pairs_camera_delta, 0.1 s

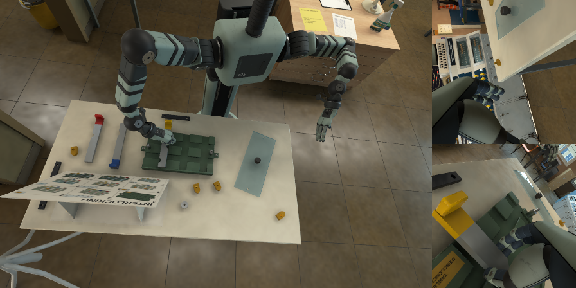R -225 -16 946, -12 39 91, 99 9 9, 24, tips 13 20 104, 19 57 105, 5 57 105, -9 36 47. L 500 -52 972, 34 76 56, 71 -59 37, 81, tips 13 10 103, 18 -89 104, 3 -89 105, -11 -90 102. Base. Camera 923, 13 -40 -91

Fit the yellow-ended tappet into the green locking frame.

R: position x=+1 y=-1 z=-2 rotation rx=-0.1 ry=+0.0 rz=+0.0 grip=-15 thumb thumb_x=+2 thumb_y=+25 thumb_z=-9 index index_x=-1 index_y=-14 index_z=-4 middle middle_x=+0 middle_y=-13 middle_z=-5 ring ring_x=+0 ring_y=+0 ring_z=+0 | L: position x=+0 y=+0 z=+0 rotation rx=+0.0 ry=-0.1 rz=+0.0 thumb thumb_x=+0 thumb_y=+0 thumb_z=+0 | base forward=+0 left=+0 turn_left=+0.0
